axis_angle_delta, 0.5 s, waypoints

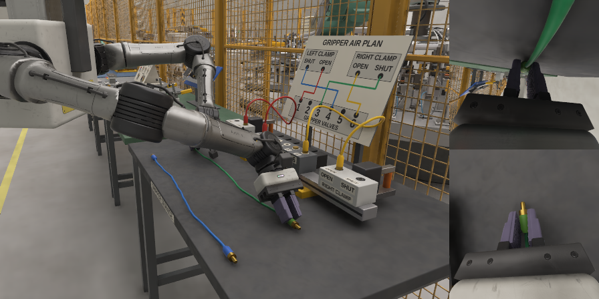R 691 -291 25, 35 -65 -68, -88 -47 0, 14. L 394 226 25, -33 60 -73, -87 -49 -1, 14. Base. Camera 589 -998 409, -6 95 -31, 100 7 0

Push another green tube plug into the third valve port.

right position: 3.8 1.0 11.5; rotation: 0.66 -0.37 -0.65 32.4; gripper: 0.0
left position: 7.5 -5.0 11.4; rotation: -0.43 -0.77 0.47 25.8; gripper: 0.0
